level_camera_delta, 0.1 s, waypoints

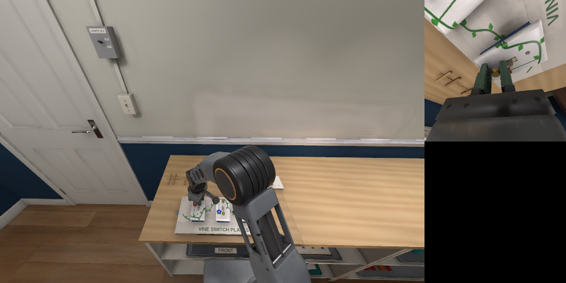R -66 661 389, 0 100 0, -41 0 -91, 20. Base. Camera 730, 0 60 80, 100 0 0

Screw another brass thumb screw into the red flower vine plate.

R501492500500499500500 B500500500
